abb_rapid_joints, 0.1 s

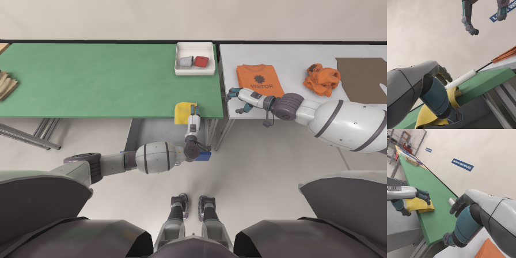R joints 43 74 -63 122 46 -12 17, 546 -214 946, 30 30 -90, 64 64 43, 60, tips 21 18 153, 30 98 154, 6 99 155. L joints 36 31 -85 105 -63 -78 102, 553 -10 820, 80 -1 -60, -60 0 -80, 91, tips 21 -1 154, 30 -112 155, 6 -112 155. Torso joints 555. Base. Head 0 63. Camera 110 0 1515, 45 0 -89, 0 -100 0
T_ROB_R: MoveAbsJ [42.6,73.7,-63.1,121.9,45.5,-11.9,17.5], vmax, fine, tool0;
T_ROB_R: g_MoveTo 59.9;
T_ROB_R: Set_thumb [21.2,18.2,153.0];
T_ROB_R: Set_index [29.6,98.4,154.2];
T_ROB_R: Set_middle [5.7,98.6,154.7];
T_ROB_L: MoveAbsJ [35.8,31.0,-84.8,105.3,-63.3,-78.2,102.2], vmax, fine, tool0;
T_ROB_L: g_MoveTo 90.5;
T_ROB_L: Set_thumb [21.3,-1.2,153.7];
T_ROB_L: Set_index [30.0,-112.1,154.6];
T_ROB_L: Set_middle [5.9,-112.2,154.8];
Set_torso [554.9];
Set_base [0.0,0.0,0.0];
Set_head [0.0,62.9];

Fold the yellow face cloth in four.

T_ROB_R: MoveAbsJ [42.6,73.8,-63.0,121.9,45.5,-11.9,17.5], vmax, fine, tool0;
T_ROB_R: g_MoveTo 60.0;
T_ROB_R: Set_thumb [21.3,18.6,153.0];
T_ROB_R: Set_index [29.6,97.8,154.2];
T_ROB_R: Set_middle [5.8,97.9,154.6];
T_ROB_L: MoveAbsJ [36.0,31.1,-86.0,105.6,-65.2,-79.7,102.8], vmax, fine, tool0;
T_ROB_L: g_MoveTo 79.5;
T_ROB_L: Set_thumb [21.3,-7.0,153.6];
T_ROB_L: Set_index [30.0,-107.1,154.6];
T_ROB_L: Set_middle [5.9,-107.3,154.8];
Set_base [0.1,0.0,0.0];
